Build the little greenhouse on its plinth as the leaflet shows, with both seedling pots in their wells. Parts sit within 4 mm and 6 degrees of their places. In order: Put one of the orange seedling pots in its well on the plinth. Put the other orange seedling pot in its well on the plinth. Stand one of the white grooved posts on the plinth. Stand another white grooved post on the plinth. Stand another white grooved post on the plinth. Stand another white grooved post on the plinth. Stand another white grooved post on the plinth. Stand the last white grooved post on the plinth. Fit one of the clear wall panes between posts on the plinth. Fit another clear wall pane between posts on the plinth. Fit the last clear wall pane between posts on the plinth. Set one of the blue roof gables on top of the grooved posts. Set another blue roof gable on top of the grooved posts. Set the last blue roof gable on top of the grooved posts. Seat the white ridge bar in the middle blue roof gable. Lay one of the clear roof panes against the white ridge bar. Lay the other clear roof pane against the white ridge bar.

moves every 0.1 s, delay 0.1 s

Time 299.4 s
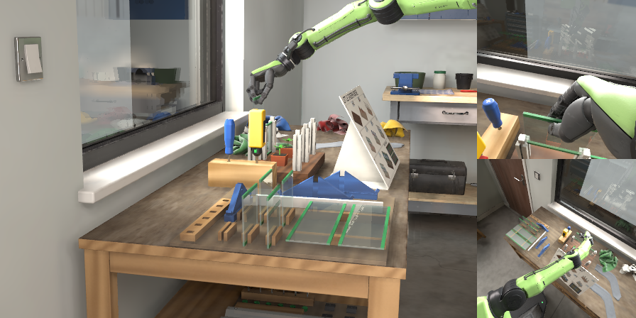C511 R518558764481590461407497537000t515538624i524552626m507554625r490538561e613486754

R500503500
R500509500e500509500
R500516500e500516500
R500522500e500521500
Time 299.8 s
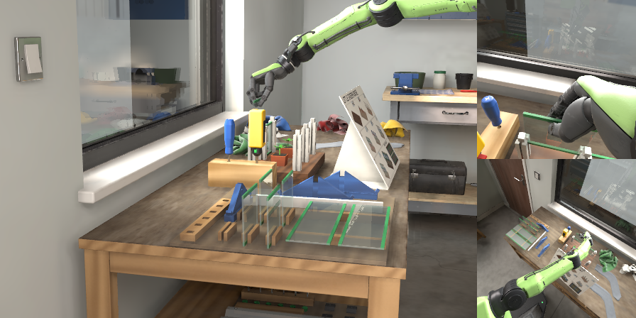C511 R518562764481590461407497537000t515538624i524552626m507554625r490538561e613490754

R500527500e501524501
R500528500e501524501
R499525500e500523501
R499523500e500522500
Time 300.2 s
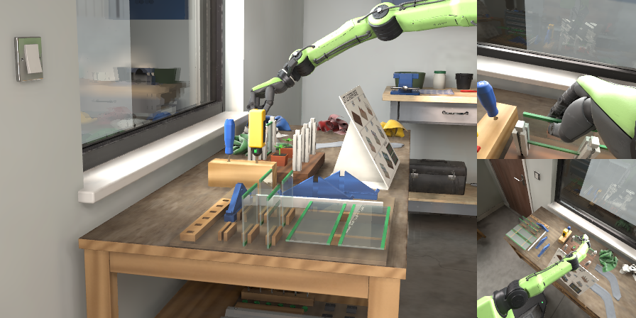C511 R518573764480590461408496538000t515538624i524552626m507554625r490538561e614500755

R499522500e500522500
R499523500e500522500
R499520500e499521499
R499514500e498517498
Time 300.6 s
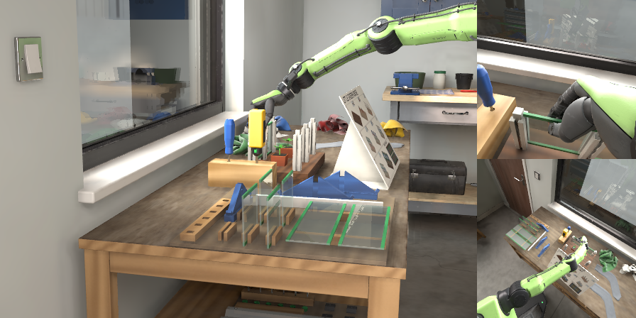C511 R518583764481590461407496538000t515538624i524552626m507554625r490538561e614510755

hold
hold
hold
hold
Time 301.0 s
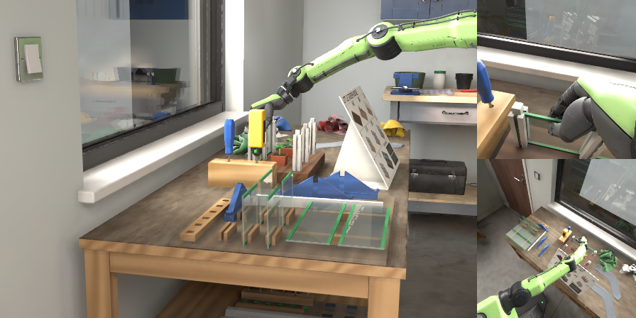C511 R518584764481590461407497537000t515538624i524552626m507554625r490538561e613512754

hold
R500501500t501505498i499497499m500498499
Rt500499500i500499500m500499500
Rt500498500i500502500m500502500
Rt500498500i500503500m500503500
Rt500497500i500506501m500505500
Rt500494500i500510500m500507500r500500501
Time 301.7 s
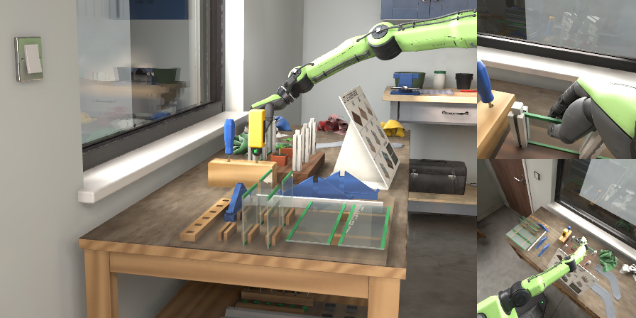C511 R518584764481590461407497538005t515536624i524554626m507556625r490538561e613512754

Rt500497500i500507499r500501503
Rt500498500r500501504
Rr500501503
Rr500501502
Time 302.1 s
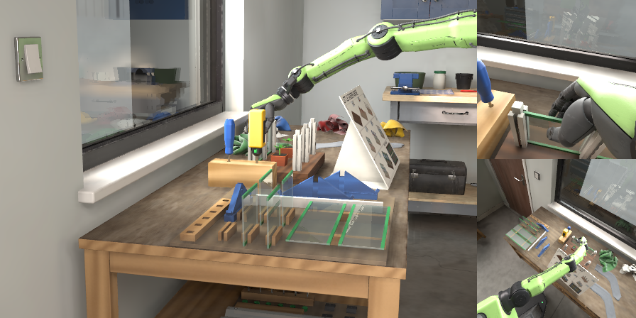C511 R518584764481590461407497538016t515532624i524562625m507562625r490539565e613512754

hold
hold
R500498500
R500493500e500494500
R500486500e500486500
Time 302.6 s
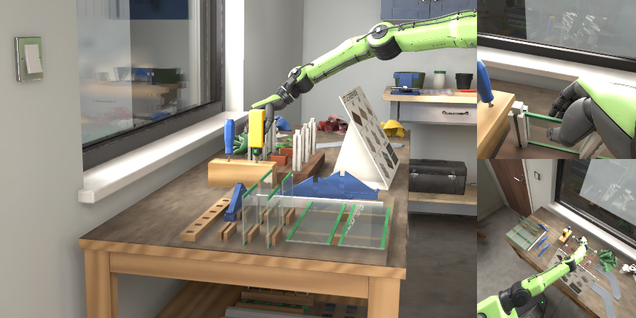C511 R518584764481590461407497537016t515531624i524562625m507562625r490540566e613512754

R501480499e500480500
R501475499e499477499
R501472499e499476499
R501473500e499476499
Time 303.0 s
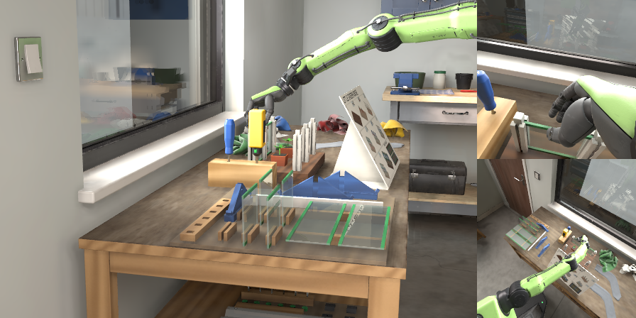C511 R518576764481590460407497537016t515531624i524562625m507562625r490540566e613505754

R501476500e500477500
R502478499e500478500
R502477499e500478500
R501476499e500477500
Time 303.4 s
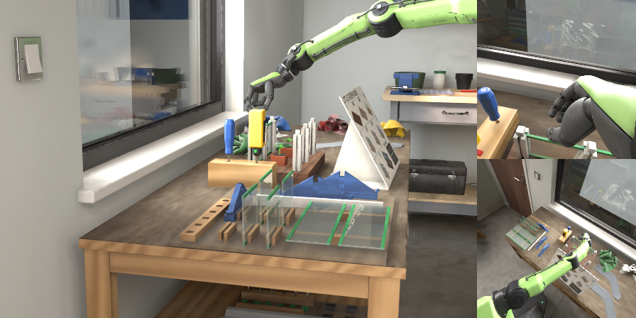C511 R518566764481590460407497537016t515531624i524562625m507562625r490540566e613494754

R501476499e500477500
R501476499e500478500
R502479500e500478500
R502485500e501481501
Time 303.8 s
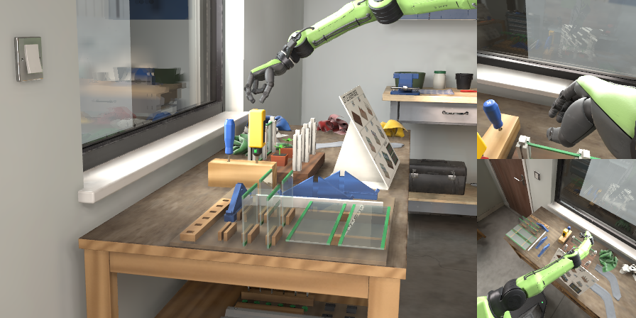C511 R518554764481590460407497537016t515531624i524562625m507562625r490540566e613482754

R501493499e501490501
hold
hold
hold
